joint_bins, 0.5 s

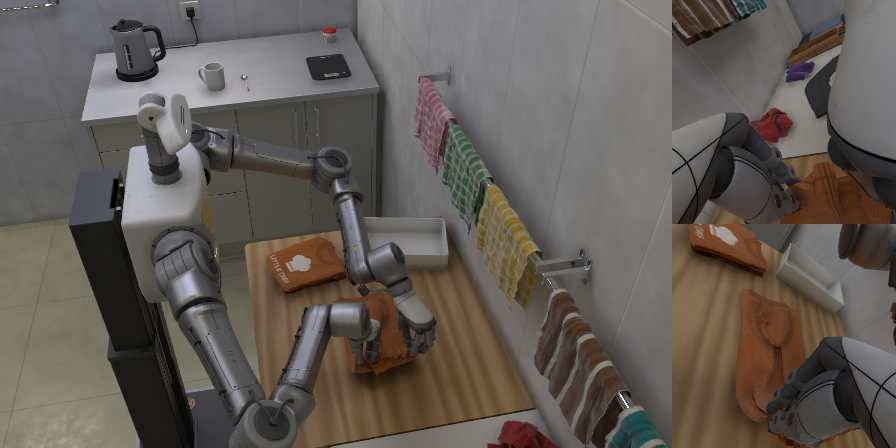R joints 26 75 -48 141 56 -58 9, 451 -259 126, -1 -16 -99, 50 85 -14, 0, tips 17 42 135, 26 56 136, 6 55 135, -11 52 132. L joints 75 13 -87 88 44 -38 51, 582 -259 126, 0 -15 -99, -50 86 -13, 0, tips 17 -40 135, 26 -55 136, 4 -56 136, -11 -51 131. Torso joints 774. Base. Camera 240 -1277 1400, 12 76 -63, 98 -18 -3

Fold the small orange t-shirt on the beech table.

147 99 131 139 123 76 148 0 128 128 128 128 128 128 128 128 128 128 128 128 122 154 136 156 121 133 130 0 128 128 128 128 128 128 128 128 128 128 128 128 128 128 128 128
